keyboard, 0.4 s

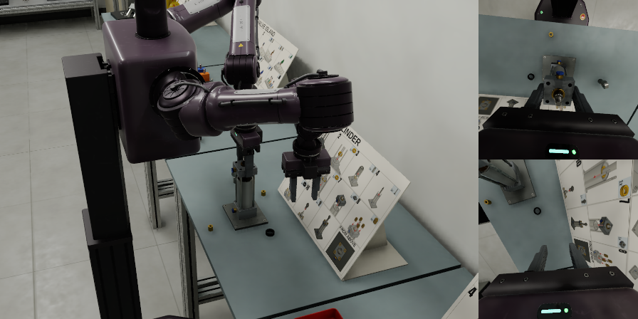R 162 794 1134, 0 100 0, 99 0 15, 44. L 15 800 1281, 0 100 0, -33 0 95, 53. Base. Camera 966, 0 52 86, 100 0 0

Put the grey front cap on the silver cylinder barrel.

L> f19 w1 x10
